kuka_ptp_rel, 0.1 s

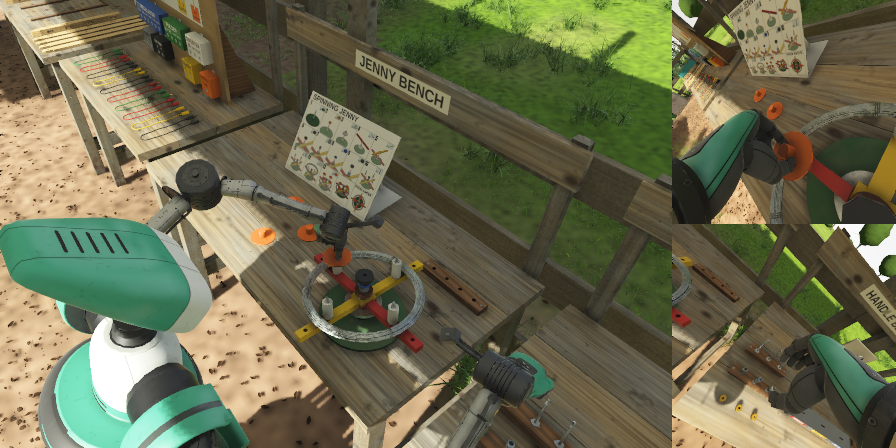R joints 111 76 -71 88 87 -81 6, 550 -443 284, 1 0 -100, 100 10 1, 50, tips 15 14 124, 21 79 126, 3 79 126, -13 80 122, -28 82 109. L joints 122 21 -110 81 79 -97 118, 602 123 146, 0 -3 -100, -48 -88 3, 8, tips 16 -30 123, 15 -61 125, 6 -45 63, -10 -43 56, -22 -42 51. Torso joints 185. Base. Camera 52 -614 1081, 44 60 -67, 81 -59 0

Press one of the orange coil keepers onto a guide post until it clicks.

L: GRIP(0.0)
